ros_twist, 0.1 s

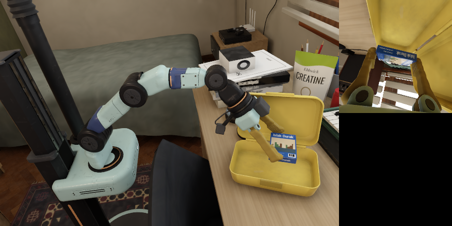R 552 -132 339, 58 -27 -77, 41 91 -1, 88. Camera 337 -587 774, -6 83 -55, 99 -3 -15

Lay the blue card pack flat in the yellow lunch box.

twist: {linear: {x: -0.002, y: -0.001, z: -0.045}, angular: {x: 0.00, y: -0.04, z: 0.04}}
gripper: {position: 0.078}
